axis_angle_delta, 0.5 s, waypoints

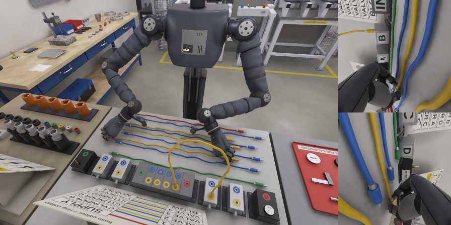R 521 -378 12, 6 -77 -64, 100 3 6, 1, tips 14 35 124, 16 58 125, 6 44 69, -10 40 60, -21 40 54. L 513 244 12, 4 77 -64, -100 0 -6, 1, tips 14 -35 124, 17 -58 125, 7 -44 69, -10 -40 61, -21 -39 55. Base. Camera 940 94 674, -69 -20 -70, -24 97 -4

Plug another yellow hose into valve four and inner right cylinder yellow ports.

right position: 0.1 0.6 0.9; rotation: 0.78 0.28 0.56 0.5; gripper: 0.0; thumb: 0.3 2.0 -0.8; index: 0.4 -1.9 -0.9; middle: 0.0 0.0 -0.5; ring: 0.0 0.1 -0.4; little: 0.0 0.2 -0.3
left position: 0.0 -0.6 0.9; rotation: -0.72 0.41 -0.56 0.6; gripper: 0.0; thumb: 0.3 -2.0 -0.7; index: 0.3 2.0 -0.8; middle: 0.0 0.0 -0.5; ring: 0.0 -0.1 -0.3; little: 0.0 -0.1 -0.3
base: 0.0 0.0 0.0
